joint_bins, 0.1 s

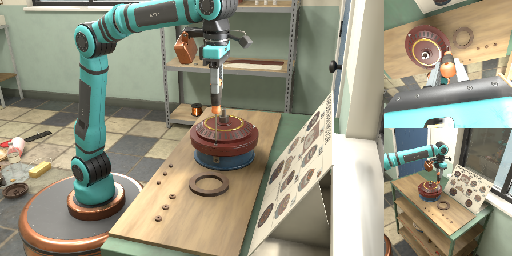R joints 27 11 68 0 101 159, 675 -319 282, -1 0 -100, -12 -99 0, 31. Base. Camera 832 -1323 620, -21 89 -41, 98 21 -4

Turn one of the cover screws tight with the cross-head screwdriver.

128 128 128 128 128 128 0 128 128 128
